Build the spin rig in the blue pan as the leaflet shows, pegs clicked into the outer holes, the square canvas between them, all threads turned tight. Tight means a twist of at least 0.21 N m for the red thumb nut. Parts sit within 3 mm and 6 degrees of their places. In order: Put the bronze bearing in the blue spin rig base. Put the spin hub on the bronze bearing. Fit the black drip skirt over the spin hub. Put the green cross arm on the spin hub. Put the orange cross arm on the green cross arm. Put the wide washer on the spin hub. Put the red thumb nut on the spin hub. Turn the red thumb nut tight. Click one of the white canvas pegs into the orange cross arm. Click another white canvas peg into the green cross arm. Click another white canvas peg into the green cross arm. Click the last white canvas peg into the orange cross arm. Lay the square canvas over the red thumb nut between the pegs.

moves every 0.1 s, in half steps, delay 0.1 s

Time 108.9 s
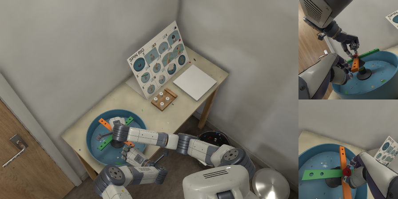C558 R455832410500600500471500596013t515528624i516567625m507545562r490543556l478541551e543809381 L473838386457574552568564464002t515462624i522445625m504444625r488444622l473442609e460761325

Rt500496500i500504500 Li499500500
R500498500500474500500t500491500i500507500m500499503r500498502l500499501e521498519
R500498500500436500500i500508500m500498507r500499503l500499503
R502500502500410500500t501495500i500504500m500499508r500498507l501497504
R502500502500400500500t501499500i500500501m500499507l501499506
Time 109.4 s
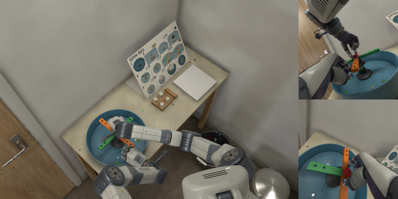C558 R455832410501600500444500583026t514519624i515575625m507543567r490541558l478540553e547808385 L473838386457574552568564464002t515462624i521445625m504444625r488444622l473442609e460761325

R500498502500398502500i500498500m499500505l500500504
R500498500500398502500r500500502l500500503
R500498502498398502500m500500502r500500502l500500502
R500498502498398502500r500500502
R499498504500398502500r500500502
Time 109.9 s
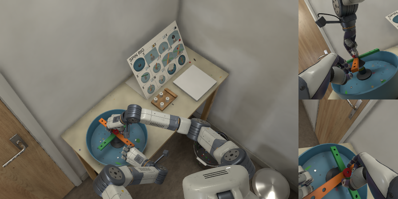C558 R456832410501600500400501505025t515519624i515574625m506543574r490540564l478539558e558802397 L473838386457574552568564464002t515462624i521445625m504444625r488444622l473442609e460761325

R500500502500400502500
R498500500500398502500t500504500i500496500r500500501
R498498500500398500500
R498498500500424500500
R500498500498462502500t500503500i500496500
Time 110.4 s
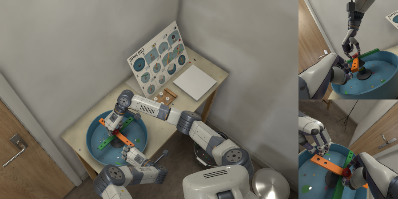C558 R455832410501600501434501425020t515522624i515571625m507543574r490540566l478539559e545790400 L473838386457574552568564464002t515462624i521445625m504444625r488444622l473442609e460761325

R502500500t500503500
R502498500500500500500i500497500
Rt500503500i500496500
Rt499500500
Rt500502500i500498500
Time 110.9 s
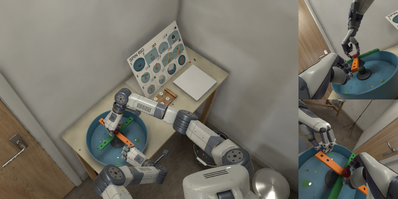C558 R456832410500600500441500420016t515524624i515567625m507543574r490540566l478539559e540787399 L473838386457574552568564464002t515462624i521445625m504444625r488444622l473442609e460761325

R500502500500510500500t501517496i502485495m500500498r500500498l501500499
R500504500500524500500t503532489i504472488m500500497r500500497l501500497
R500506502500544500500t504538484i506466483m500500497
R502504502500560500500i506467484m500500497r500500497
R502504500500568500500t506538484i506466484m500500497r500500497l500500498
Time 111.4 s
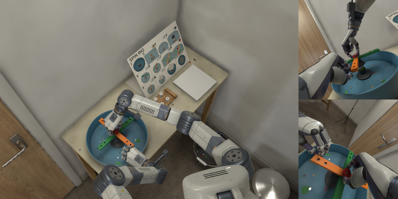C558 R455832410500600500424500435013t513526624i516565624m507543571r490540563l479539556e545790400 L473838386457574552568564464003t515462624i521444626m504444625r488444622l473442609e460761325

R500504500500572500500t507537484m500500497l500500498
R500504500500572500500m500500497r500500497l500501498
R500504500500572500500 Li501500500
R500504500500572500500t510537484m500500497r500501497l500501498
R500504502500572500500
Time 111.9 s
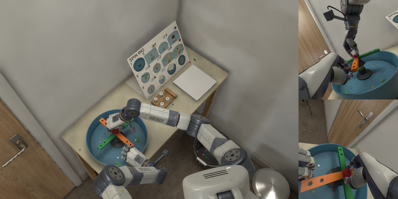C558 R455832410501600500400501493012t510527623i517565625m507543567r490540559l479540554e557798399 L473838386457574552568564464003t515462624i521444626m504444625r488444622l473442609e460761325

R500504502500572500500
R500504500500574500500t513537484m500501498r499501498l500501498
R500504500500574500500
R502504500500574500500t516537484 Li500500499
R502504500500574500500t517537484m500501499r500502499
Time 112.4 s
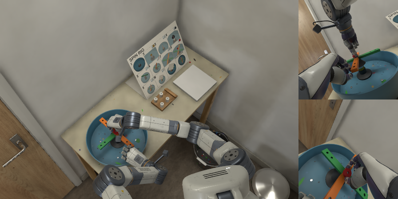C558 R455832410500600500416500554012t507527623i517565625m507544563r490542556l478542551e557805394 L473838386457574552568564464003t515462624i521444626m504444625r488444622l473442609e460761325

R502504500498572498500
R502504500498574498500t519537484
R502504500500574498500
R502504498500556498500t522538483
R506504501501530496500t515536483i504467484 Li499500501
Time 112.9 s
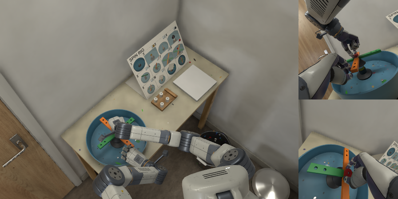C558 R455832410498600500463500593010t515529624i518564625m507545563r490543555l478542551e546808384 L473838386457574552568564464003t515462624i521444625m504444625r488444622l473442609e460761325

Rt503525488
Rt493508498i505472485
R516500491t492505500i505474486
Rt493505499e505500505
Rt495502499i505475487r500500501
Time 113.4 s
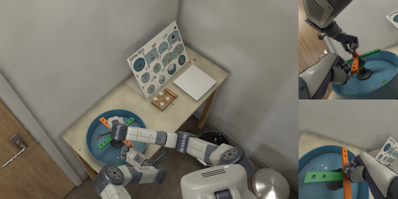C558 R453832411499600500470499595000t526558614i517555623m507545563r490543555l478542551e542808382 L472839387457574552568564464003t515462624i520444626m504444625r488444622l473442609e460761325

R517500495t493490505i502488495m500500502r500500503l501499503 Li501501500
R518498494t490472509i499509501m500499507r500496505
R518498493t490465510i498519502m499499510r500497508l501498507
R515498495498486498500t490467509i498520502l500499504
R515504499498452498500t487467506i498517501m500500505r500500504
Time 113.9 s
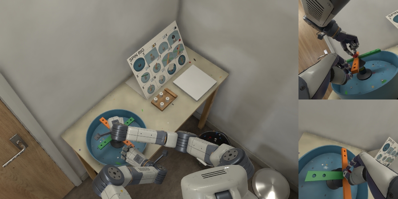C558 R454831410499600500470500595001t525540620i516567625m506544571r490540562l479540556e542807383 L473838386457574552568564464003t515462624i521444626m504444625r488444622l473442609e460761325

R507506504500420500500t489478502i500505501m500500502r500500502l500500502
R502502502500406500500t497495500i500499500r500500502
R498500500500404500500t501503500m500500501
R498498500500402500500l500500501e545468548
R500498500500402502500i500499500
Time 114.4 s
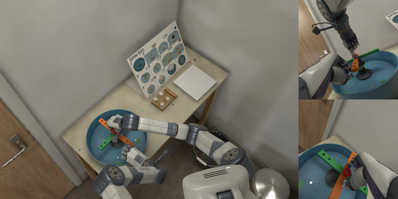C558 R455832410501600500414501550028t514517624i515575625m506544574r490540566l479539559e555806392 L473838386457574552568564464002t515462624i521445626m504444625r488444622l473442609e460761325

R502498502500404502500
R502500502500404502500t501501500
R500500502500404502500
R498500500500402500500t500505500i500495500
R496498499500404500500t500505500
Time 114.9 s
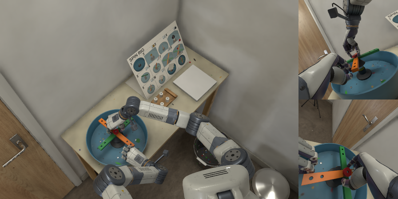C558 R456832410501600501406501467025t515519624i515575625m506544574r490540566l478539559e556796401 L473838386457574552568564464002t515462624i521445626m504444625r488444622l473442609e460761325

R498496500498418502500t500505500i500495500
R500498500498454502500t500505500i500495500
Rt500504500i500495500
Rt500499500i500494500
Rt500505499i500495499
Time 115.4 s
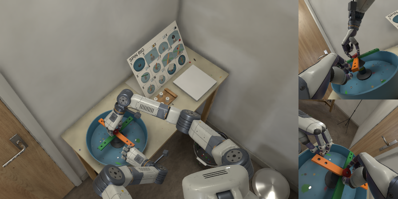C558 R456832410500600500431500427017t515524625i515568626m506544574r490540566l478539559e544789401 L473838386457574552568564464002t515462624i521445626m504444625r488444622l473442609e460761325

Rt502520494i503481494m500500498r500501498l501500499
Rt503535487i505469487m500500497r500500497l501500497
Rt504539483i507464482m500500497
Rt504539483m500500497r500500497
R500500502t504532488i503469486m500500497r500500497l500500498
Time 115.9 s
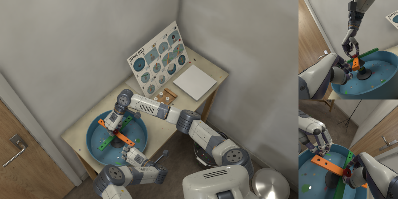C558 R456832410500600500431500428012t515528624i517565625m506544571r490540563l479539557e544789401 L473838386457574552568564464002t515462624i521445626m504444625r488444622l473442609e460761325

Rt504530489i505471488m500500497l500500498
Rt504533486i505468485m500500497r500500497l500500498
Rt505537484i507465483m500500497l500501498
Rt504537483m500500497r500501497l500501498
Rm500500497l500501498
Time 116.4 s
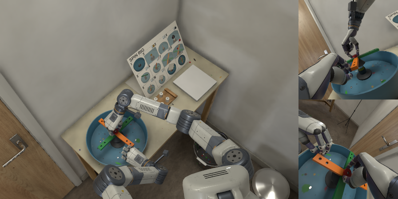C558 R456832410500600500431500428011t516528624i516565625m507544567r490540559l479540554e544789401 L473838386457574552568564464002t515462624i521445626m504444625r488444622l473442609e460761325

Rt503536484m500500497r500501498l500501498
R498502502500512500500
R497506504500528500500
R499506504500546500500m500501499r499501499l500501499
R499506504500560500500
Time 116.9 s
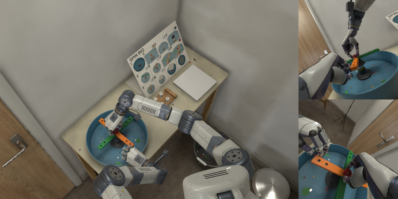C558 R456832410500600500423500437011t515528624i516564625m507544563r490541557l478541551e547790401 L473838386457574552568564464002t515462624i521445626m504444625r488444622l473442609e460761325

R497504505500568500500 Li500500499
R496504507502570500500t509536484r500502499
R496504509502570500500
R498504512500570500500t515537484i504468484
R499504512500570500500
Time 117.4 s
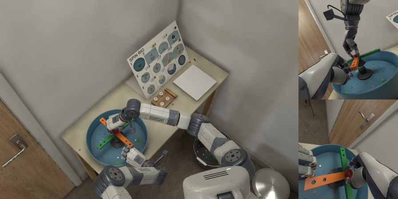C558 R456832408501600500400501490010t504528623i518561624m507545563r490543556l478542551e557797401 L473838386457574552568564464003t515462624i521444625m504444625r488444622l473442609e460761325

R499504514502570500500t515537485
R501502515502558500500
R502500521502540500500t509536484i503475486
R503498525502528500500t503527487i503482490 Li499500500
R503498525502526500500i503481489
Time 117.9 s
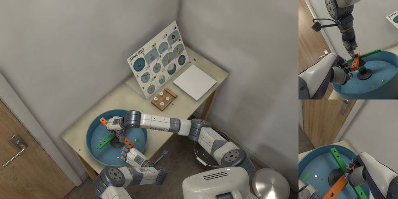C558 R455833407500600499406501535000t516540621i519546619m507545563r490543556l478542551e559802397 L473838386457574552568564465003t515462624i521444625m504444625r488444622l473442609e460761325

R505500526502526500500t499494503i497514506m500499505r500498505l501498504
R505500526502526498500i498510506m500499512r500497510l501497509 Li500500501
R505500526502540498500
R507502526502558498500i498509506r500499506
R507502524502566498500i498508505 Li501500500
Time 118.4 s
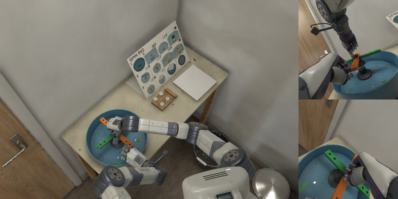C558 R454832407500600499420501559000t514533624i519543621m507544574r490540565l479539559e556804394 L473838386457574552568564464003t515462624i520444626m504444625r488444622l473442609e460761325

R509502524502570498500t501504500i498507504
R510502522502550498500t503521494i500496498m500500498r500500498l500500499
R510502522502526498500t506536485i503484489m500500497r500500497l500500497
Rt508545478i506475482m500500497r500500497l501500497
Rm500500497r500500497
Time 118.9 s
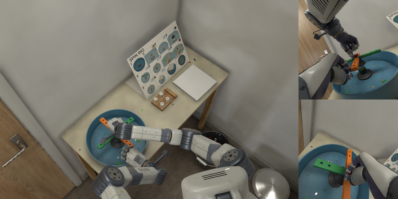C558 R454833408500600499449501586000t511535624i519539620m507544572r490540564l479539558e548807387 L473838386457574552568564464003t515462624i521444626m504444625r488444622l473442609e460761325

R503500505500500500500m500500497r500500497l501501498
R501502504m500500497l500500498
Rm500500497r500500497l500500498
Rm500500497l500500498
Rm500500497r500501497l500501498
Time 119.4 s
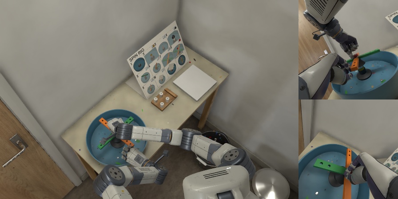C558 R454833407500600499448501586000t510538624i519540621m507544568r490540560l479539554e548807387 L473838386457574552568564464003t515462624i521444626m504444625r488444622l473442609e460761325

R504500511t510538480r500500498l500500498
R507496524t509524489i501494495m500500501r500500501l500500501
R509494537504500501500t505496500i497525509m500499505r500498503l500500503
R507494536t504477502i495541512m500500506r500500506l500499504
R506494532504496499500t504474502i495546512m500500506
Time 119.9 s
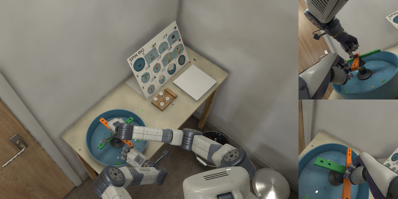C558 R455832408500600500448500585000t509538623i520531614m507543569r490539560l478540555e548807387 L473838386457574552568564465003t515462624i521444626m504444625r488444622l473442609e460761325

R502500519500464498500t506479500i496540510m500500504l500500502
R501500523502430500500t502492499i495545510r500500502l500500502
R501500527502414502500t501500500i495550510r500500502
R500502529502410502500t500503500i494556508l500500502
R497502532502410500500i493559506l501500501
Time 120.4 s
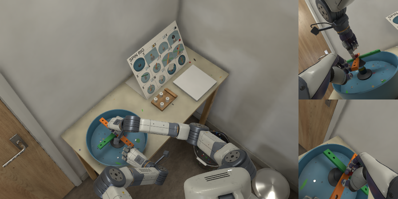C558 R456832407500600499413501549012t514517624i519544616m507543574r490540565l478539558e556805393 L474838385457574552568565465003t515462624i521444626m504444625r488444622l473442609e460761325

R495502534502408500500i492559505l501500501
R493504533502410502500t501501500i492559504
R491506533502410502500i492559504
R487506532502410502500i491558503
R483508531502410502500t500509500i493528507 Li500501499
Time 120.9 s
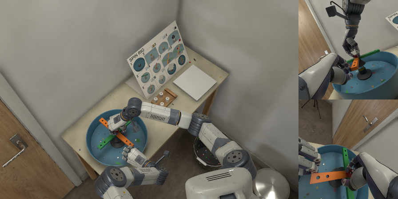C558 R458831407501600499405501468015t515519624i518554621m507543574r490540566l479539559e557796401 L474837385457573552567565465003t515462624i521444626m504444625r488444622l473442609e460761325

R482518529502408502500t500508500i497508503
R491508504498412500500t500508500i503498500
R503494495500444500500t500506500i503505499
R508494493502478500500t500504500i502501499
Rt500499500i501499499
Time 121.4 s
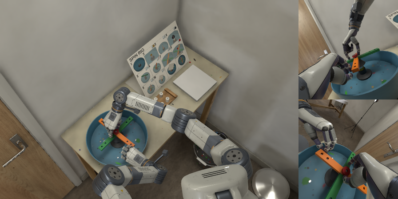C558 R456832411500600500445500416022t515528624i515587626m507543574r490540566l479539559e539785400 L473838386457574552568564464002t515462624i521445625m504444625r488444622l473442609e460761325

Rt500497500i500496500
Ri500495500
hold
Rt501498500
Ri500495500
